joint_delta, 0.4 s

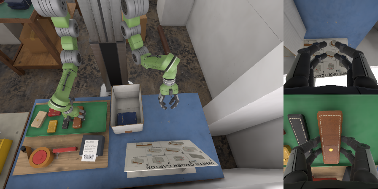R joints 1 -16 52 62 43 -123 -48, 472 -203 838, 0 0 -100, 1 100 0, 48, tips 18 -31 146, 18 32 146, -18 32 146, -18 -31 146. L joints 26 -16 55 92 56 -133 -65, 499 371 1033, 44 9 -89, -1 99 10, 20, tips 18 18 147, 18 -18 146, -18 -18 146, -18 18 146. Torso joints 766. Base. Camera 786 160 1713, -47 8 -88, 8 100 5

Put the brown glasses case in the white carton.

R500484541504528454528485t500509498i500487497m500486497r500512497 L500500500500500500500501t500500500i500500500m500500500r500500500 B500500500
